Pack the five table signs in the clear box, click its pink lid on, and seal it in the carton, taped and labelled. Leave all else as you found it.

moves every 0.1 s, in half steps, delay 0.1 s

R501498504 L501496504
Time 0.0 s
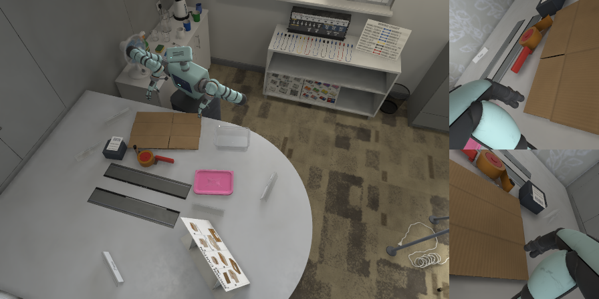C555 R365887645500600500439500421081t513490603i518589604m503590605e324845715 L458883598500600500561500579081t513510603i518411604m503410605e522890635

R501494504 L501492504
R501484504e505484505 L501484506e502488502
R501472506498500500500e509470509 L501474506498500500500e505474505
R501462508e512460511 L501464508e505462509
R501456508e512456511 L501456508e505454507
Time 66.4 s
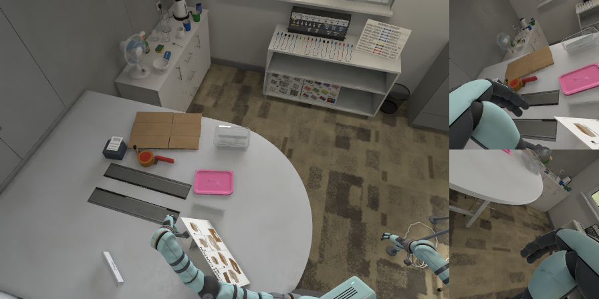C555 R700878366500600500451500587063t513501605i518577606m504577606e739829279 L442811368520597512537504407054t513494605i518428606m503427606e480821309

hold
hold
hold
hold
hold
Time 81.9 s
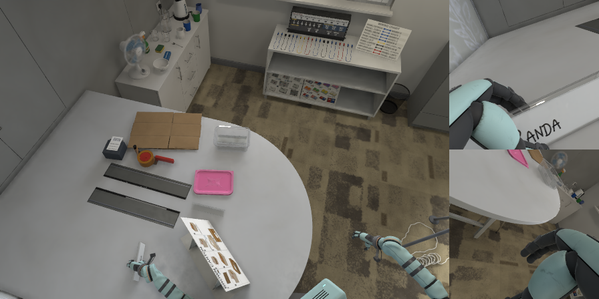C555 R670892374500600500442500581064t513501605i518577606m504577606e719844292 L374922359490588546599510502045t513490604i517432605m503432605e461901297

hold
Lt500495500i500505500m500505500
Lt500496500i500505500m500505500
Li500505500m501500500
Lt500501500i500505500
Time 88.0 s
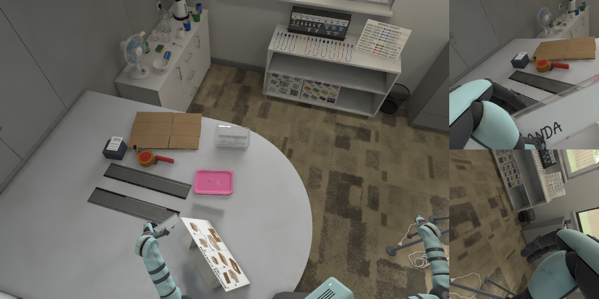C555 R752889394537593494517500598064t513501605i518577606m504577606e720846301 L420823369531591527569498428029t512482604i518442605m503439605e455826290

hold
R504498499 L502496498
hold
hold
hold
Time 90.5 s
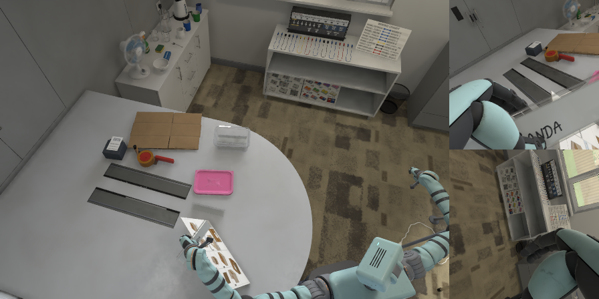C555 R772888469538593504490499599064t513501605i518577606m504577606e767846372 L459823354523591535587498450029t513482604i518442605m503439605e515827289

B506487523
B508483531
B510479538
B512475545
B513471552
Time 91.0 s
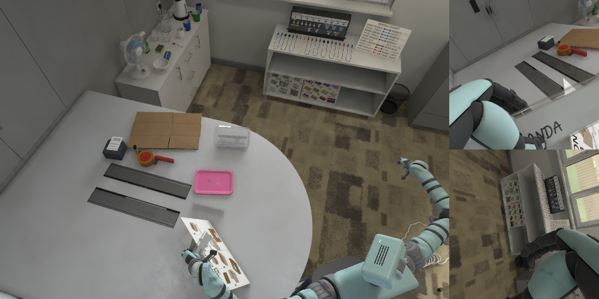C555 R760889493536593509477500597064t513501605i518577606m504577606e767846395 L465822338518591537592498461029t513482604i518442605m503439605e528827280

B514468558
B516466563
B518463567
B520461571
B521459575
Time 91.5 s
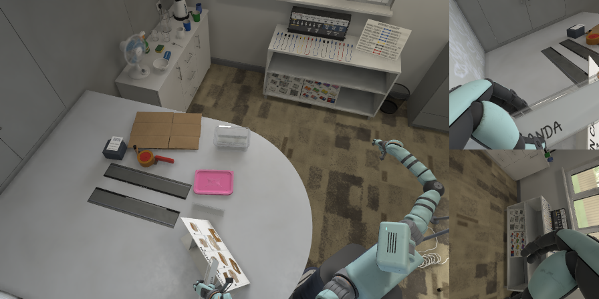C555 R728888530533593518453499588064t513501605i518577606m504577606e760846439 L481823306508591541599498486029t513482604i518442605m503439605e557827267

B521457578
B521456579
B522456580
B522457581
B522457580
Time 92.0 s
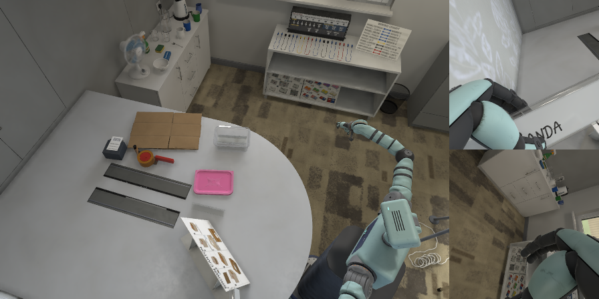C555 R684889563527593526431500572064t513501605i518577606m504577606e742846478 L509822280496591541599498513029t513482604i518442605m503439605e587827262

B522457579
B521458577
B520459574
B519461570
B517464566
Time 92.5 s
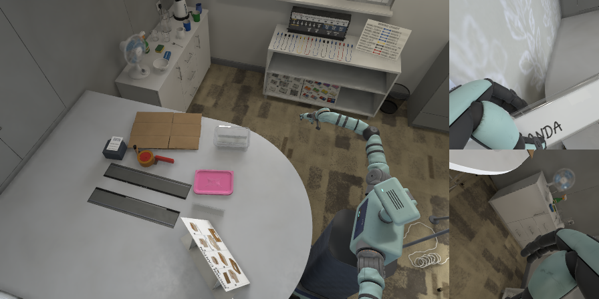C555 R623889583517593533411500546064t513501605i518577606m504577606e701846525 L547822259483591538590498545029t513482604i518442605m503439605e632827268

B516467561
B515470555
B513472550
B511476543
B509480536
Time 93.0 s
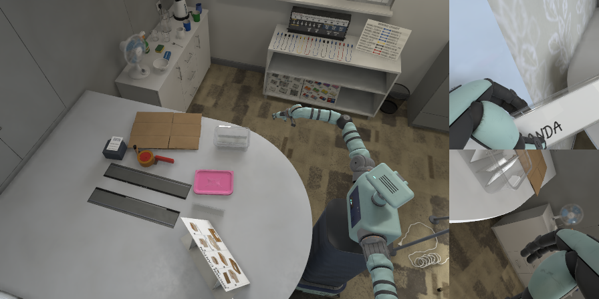C555 R581889585510593536404500527064t513501605i518577606m504577606e670846544 L574823252476591533578498562029t513482604i518442605m503439605e655827279

B507484529
B505488521
B503493513
B501497506
B500498504
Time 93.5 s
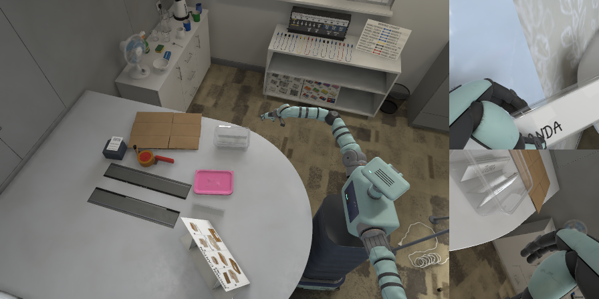C555 R567889584507593537402500520064t513501605i518577606m504577606e659846549 L584822251474591532574498568029t513482604i518442605m503439605e663827284

B498495508
B496491515
L505492509500500500500 B494487522
B492483528
B491479534
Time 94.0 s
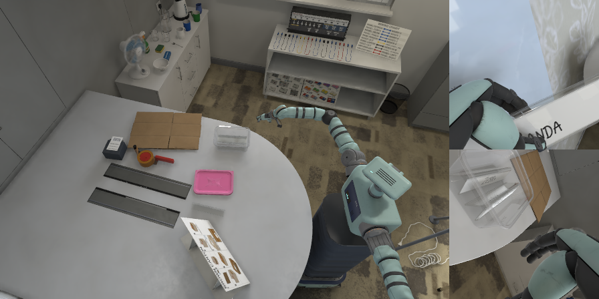C555 R559889581505593537401500513064t513501605i518577606m504577606e653846554 L598823250472591530569497573029t513482604i518442605m503439605e675826289

B490475541
B489471547
B488468552
L501496504 B486465557
B485462562
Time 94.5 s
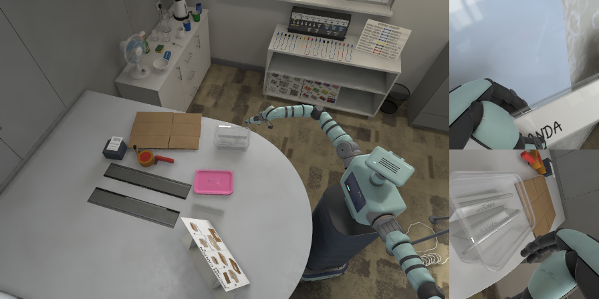C555 R536889572497593538400500494064t513501605i518577606m504577606e634846563 L638823255466591524554497584029t513482604i518442605m503439605e706826308

B485460566
B484457570
B483455573
B483453576
B483452578
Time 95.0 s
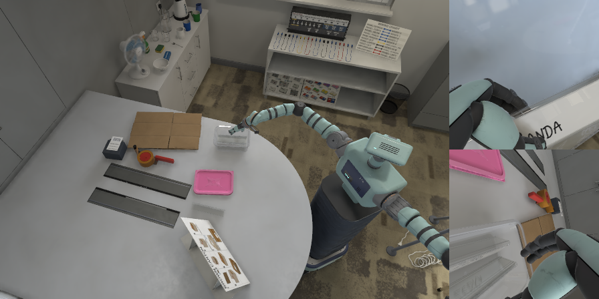C555 R508889553487593535406500467064t513501605i518577606m504577606e603846571 L693823276461591514529497596029t513482604i518442605m503439605e743826344

B482451580
B482450581
B482449582
B482450582
B482450582
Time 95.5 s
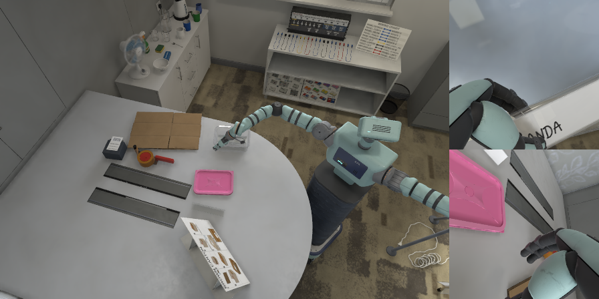C555 R485889526478593530419500442064t513501605i518577606m504577606e575846570 L741823311458591503501497600029t513482604i518442605m503439605e767826386

B482450581
B482451579
B482453577
B483455574
B484456571
